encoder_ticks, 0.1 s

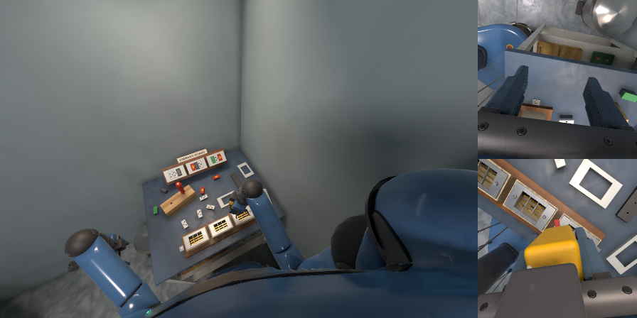R joints -15 -9 126 12 -102 -36, 393 -87 211, 19 26 -95, 82 -57 1, 46. L joints 35 -4 117 0 -112 -115, 339 400 175, 0 0 -100, 99 17 0, 72. Torso joints 831. Base. Camera 100 -21 932, 61 -18 -78, -28 -96 0
1882,1949,3478,2183,887,1633,46,2450,2002,3374,2050,768,735,72,831,0,0,2048

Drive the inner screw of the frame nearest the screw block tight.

1890,1951,3475,2197,883,1614,36,2448,2004,3373,2050,767,736,72,831,0,0,2048
